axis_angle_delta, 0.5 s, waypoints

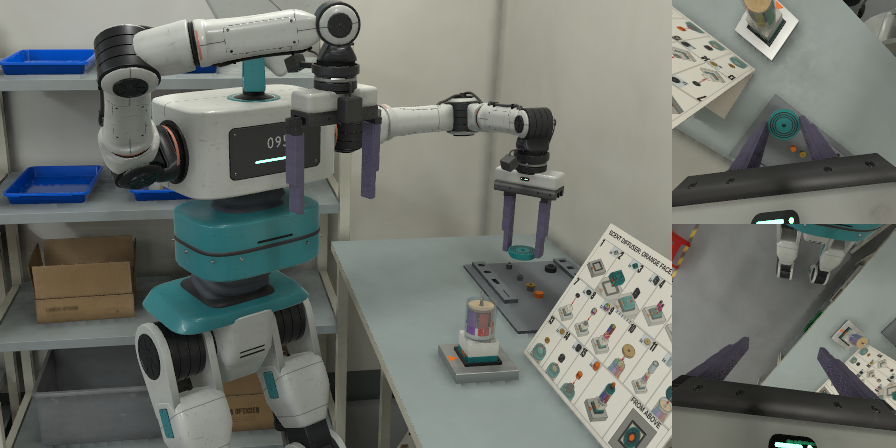R 431 -92 1166, 0 0 -100, 0 100 0, 128. L 384 444 953, 0 1 -100, -96 -28 0, 57. Base. Camera 1350 -830 1514, -74 60 -31, 62 78 1

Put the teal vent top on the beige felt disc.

right position: 0.0 0.0 0.0; rotation: 1.00 0.02 0.02 0.1
left position: 6.2 -17.3 4.9; rotation: -0.14 0.03 0.99 1.9; gripper: 4.6
base: 0.0 0.0 0.0
